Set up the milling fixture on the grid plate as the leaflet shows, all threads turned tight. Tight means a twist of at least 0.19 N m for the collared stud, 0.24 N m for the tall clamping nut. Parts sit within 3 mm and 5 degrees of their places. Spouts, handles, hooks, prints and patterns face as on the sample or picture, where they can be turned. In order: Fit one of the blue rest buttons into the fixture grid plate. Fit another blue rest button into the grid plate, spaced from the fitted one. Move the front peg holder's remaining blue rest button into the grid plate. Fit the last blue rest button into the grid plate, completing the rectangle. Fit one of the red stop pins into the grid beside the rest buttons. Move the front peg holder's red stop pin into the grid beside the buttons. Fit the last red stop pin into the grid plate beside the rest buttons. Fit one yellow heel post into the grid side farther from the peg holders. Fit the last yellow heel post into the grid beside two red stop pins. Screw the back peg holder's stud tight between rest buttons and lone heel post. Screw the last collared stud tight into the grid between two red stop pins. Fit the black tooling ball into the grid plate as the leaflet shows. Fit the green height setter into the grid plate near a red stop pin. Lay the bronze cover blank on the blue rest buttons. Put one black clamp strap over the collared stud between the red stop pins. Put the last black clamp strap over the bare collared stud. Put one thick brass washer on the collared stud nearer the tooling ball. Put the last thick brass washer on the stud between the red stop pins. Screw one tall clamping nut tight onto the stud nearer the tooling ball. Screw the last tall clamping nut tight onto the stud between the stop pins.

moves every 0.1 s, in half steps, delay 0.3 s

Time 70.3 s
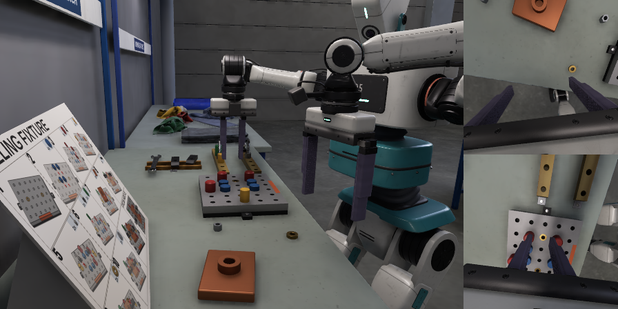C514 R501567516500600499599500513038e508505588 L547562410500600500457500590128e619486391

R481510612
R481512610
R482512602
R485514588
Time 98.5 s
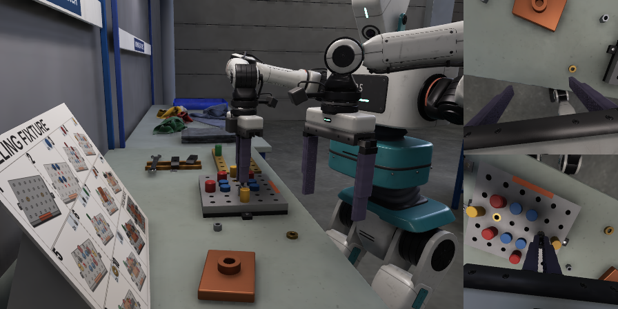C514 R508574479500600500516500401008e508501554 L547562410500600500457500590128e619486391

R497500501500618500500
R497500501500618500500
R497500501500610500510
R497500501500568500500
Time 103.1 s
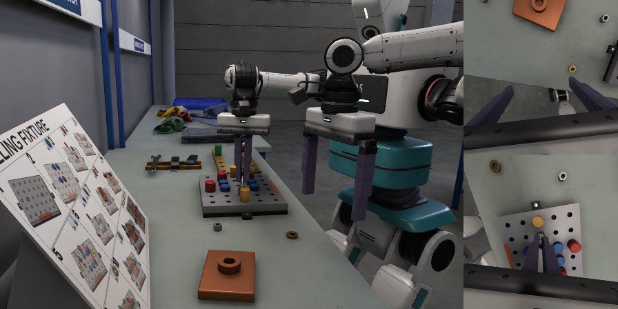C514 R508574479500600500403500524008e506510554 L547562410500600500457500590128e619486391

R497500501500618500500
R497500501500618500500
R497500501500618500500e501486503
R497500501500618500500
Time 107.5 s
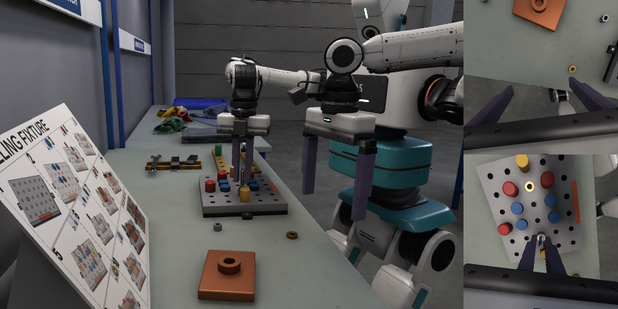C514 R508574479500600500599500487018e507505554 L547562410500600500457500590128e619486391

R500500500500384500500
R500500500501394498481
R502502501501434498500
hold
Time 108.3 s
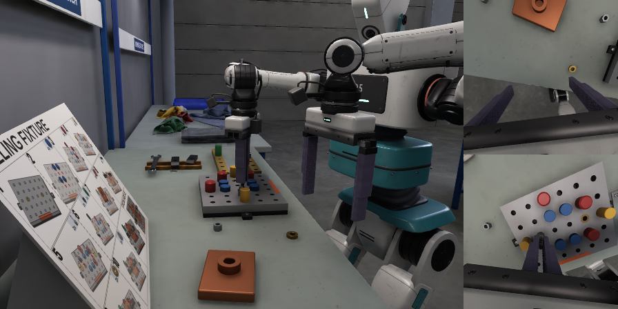C514 R508574479500600500539500592008e507508554 L547562410500600500457500590128e619486391

R500500500500550500500e501488503
R500500500500598500500
R500500500500612500500
R500500500500614500500
R500500500500616500500
R498500499500616500500
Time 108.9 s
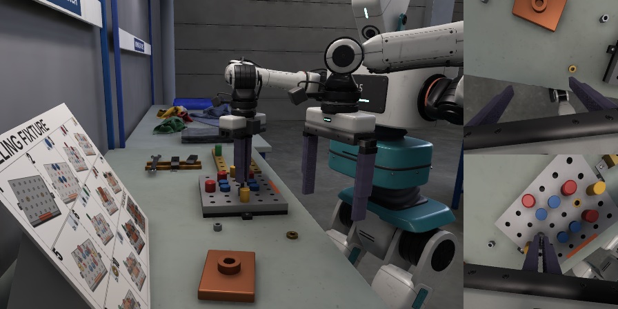C514 R508574479500600500577500564008e507507554 L547562410500600500457500590128e619486391

R498500499500616500500
R498500499500614500500
R498500499500614500500e503484497
R496500499500616500500
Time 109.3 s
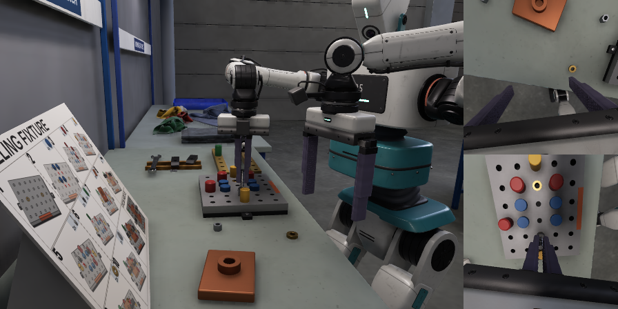C514 R508574479500600500598500481008e507505554 L547562410500600500457500590128e619486391

R496500499500616500500
R496500499500616500500
R496500501500616500500
R496500501500616500500
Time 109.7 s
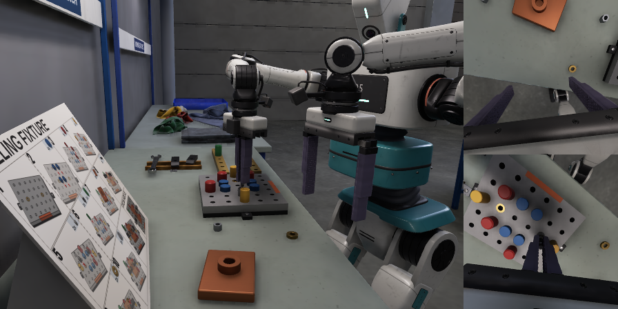C514 R508574479500600500548500412008e507503554 L547562410500600500457500590128e619486391

R496500501500614500500
R496500501500614500500
R495500502500616500500e504482499
R497500503500608500500
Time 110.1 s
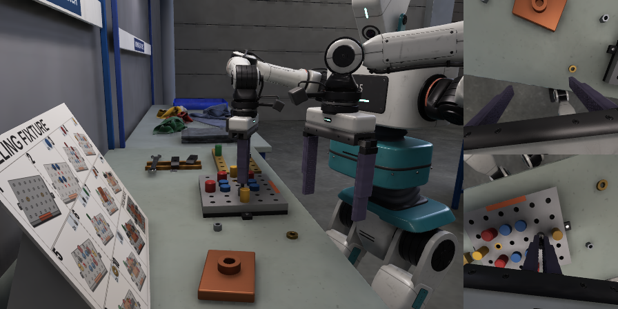C514 R508574479500600500462500407008e508501554 L547562410500600500457500590128e619486391

R497500501500568500500
R497500501500524500500
hold
hold
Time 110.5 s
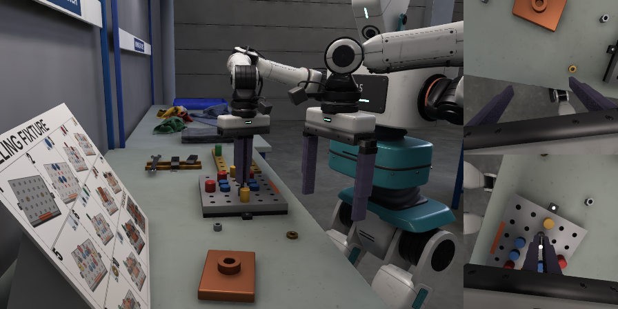C514 R508574479500600500406500465009e509497553 L547562410500600500457500590128e619486391

R498500499500502500518
hold
hold
hold
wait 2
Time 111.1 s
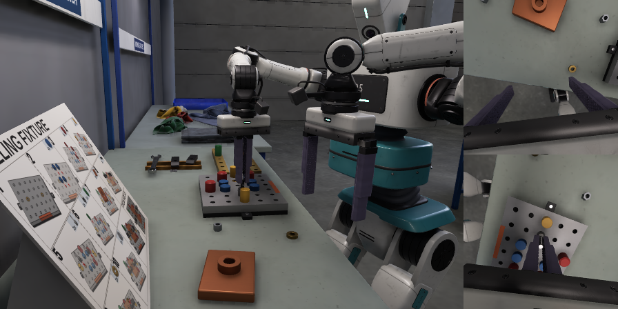C514 R508574479500600500406500467008e509497553 L547562410500600500457500590128e619486391

R502500501500474500500
R502500501500430500500
R500500500500402500500
R500500500500394500500
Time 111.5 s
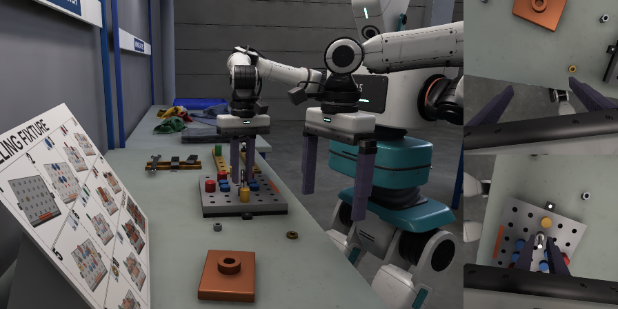C514 R508574479500600500408500460026e509497553 L547562410500600500457500590128e619486391

R500500500500392500500
R500500500500392500500
R497502501500418500500
R500506500500460500500
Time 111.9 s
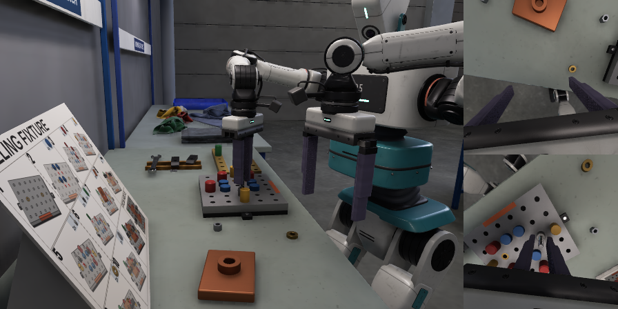C514 R508574479500600500454500411026e508500554 L547562410500600500457500590128e619486391

R500512500
R500520500
R500526500
R500526500
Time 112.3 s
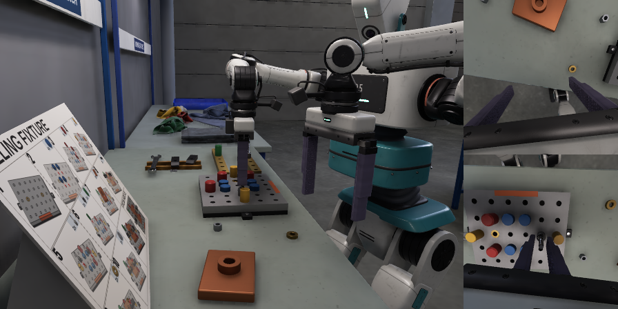C514 R508575479500600500502500400026e508502554 L547562410500600500457500590128e619486391

R500520500
R500510500
R500504500500500500473
R500502500
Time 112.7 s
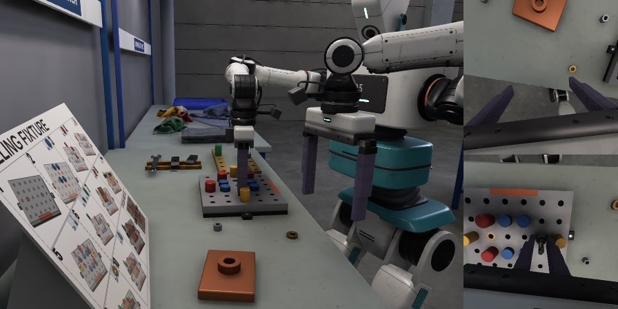C514 R508580479500600500501500400026e507505553 L547562410500600500457500590128e619486391

hold
hold
hold
hold
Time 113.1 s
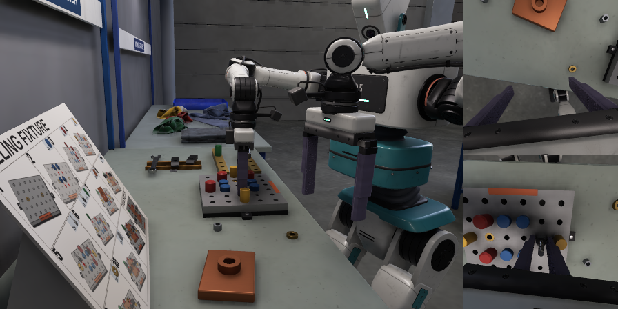C514 R508581479500600500501500400026e507505553 L547562410500600500457500590128e619486391

R500500500500518500500
R500500500500552500500e503488499
R500500500500574500500
R500500500500580500500
R500500500500582500500
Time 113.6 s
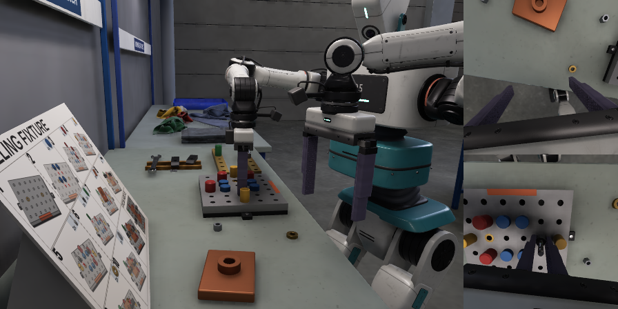C514 R508581479500600500496500400021e507505553 L547562410500600500457500590128e619486391

R500500500500584500500
R500500500500564500500
R500500500500532500500
hold
